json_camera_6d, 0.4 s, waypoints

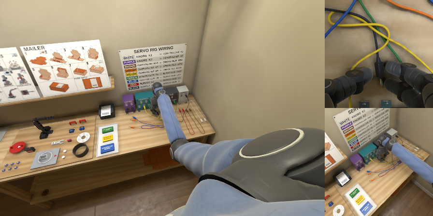R -39 30 1258, 0 70 71, -99 11 -11, 19, tips 0 -21 177, 15 20 178, -15 20 178. Base. Head -34 45. Camera 944, 0 -70 -71
{"arm": {"position": [-0.039, 0.030, 1.258], "rotation": [0.156, 0.703, -0.694, -0.988, 0.109, -0.112], "gripper": 0.019, "thumb": [0.000, -0.021, 0.177], "index": [0.015, 0.020, 0.178], "middle": [-0.015, 0.020, 0.178]}, "base": [0.000, 0.000, 0.000], "head": [-0.586, 0.784]}

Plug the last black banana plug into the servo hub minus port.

{"arm": {"position": [-0.040, 0.033, 1.260], "rotation": [0.216, 0.698, -0.682, -0.976, 0.152, -0.154], "gripper": 0.019, "thumb": [0.000, -0.022, 0.177], "index": [0.015, 0.020, 0.178], "middle": [-0.015, 0.020, 0.178]}, "base": [0.000, 0.000, 0.000], "head": [-0.584, 0.784]}
